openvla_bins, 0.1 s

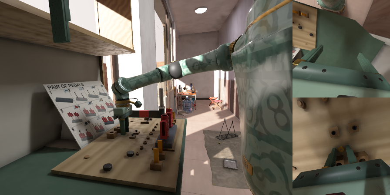R -101 159 747, 5 99 13, -27 14 -95, 30. L -129 -78 155, 5 99 13, -24 14 -96, 110. Base. Camera 1078, -5 -99 -13

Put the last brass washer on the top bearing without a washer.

128 129 128 129 128 129 34 128 128 128 128 128 128 255 128 128 128
